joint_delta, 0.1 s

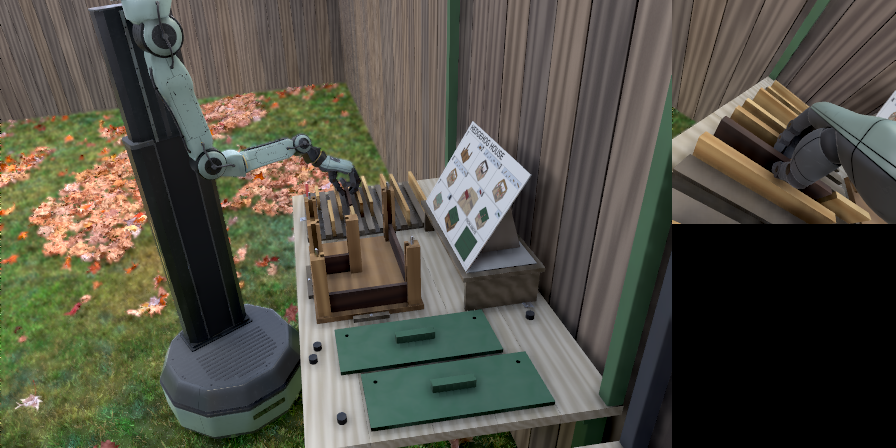R joints -86 2 88 -25 -51 37, 169 537 50, 8 12 -99, 51 85 14, 14, tips 19 39 148, 31 73 150, 8 73 150, -13 49 80. Torso joints 750. Base. Camera 1602 -486 897, -72 48 -49, 60 80 -9

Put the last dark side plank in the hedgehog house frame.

R501500498501501499486t500505500i500494500m500494500r500500500 B500500500
